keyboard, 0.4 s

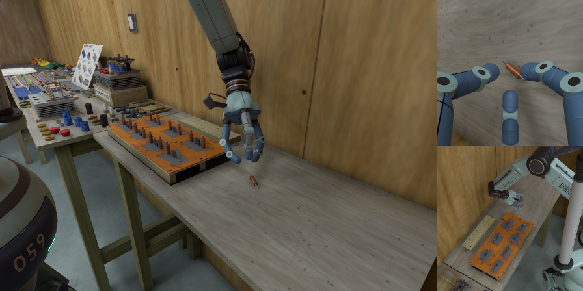R 59 262 509, 8 77 -64, -9 64 76, 27, tips 0 -22 147, 19 10 147, -19 11 146. Base. Camera 289, -1 42 91, 100 2 0

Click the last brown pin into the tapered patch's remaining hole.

> d1 f3 s3
